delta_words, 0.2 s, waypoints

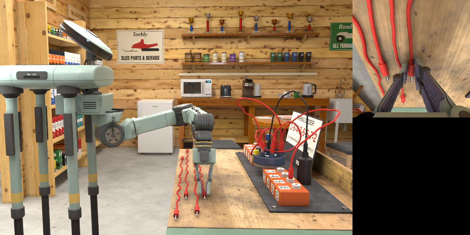R 100 408 1190, -1 97 -26, 100 0 -4, 15. Base. Camera 432, 0 12 99, 100 0 0

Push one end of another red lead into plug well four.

R up 1 close 15
